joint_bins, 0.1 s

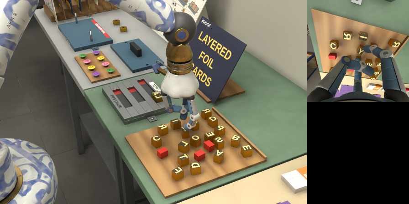R joints -10 42 -41 99 34 53 -4, 515 -159 50, 0 1 -100, 75 -66 0, 36, tips 0 29 102, 21 12 147, -22 13 146. Torso joints 539. Base. Camera -188 -708 689, 62 56 -54, 65 -76 -4

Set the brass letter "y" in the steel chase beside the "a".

128 128 128 128 128 128 128 65 128 128 128 128 128 128 128 128 128 128 128 128 128
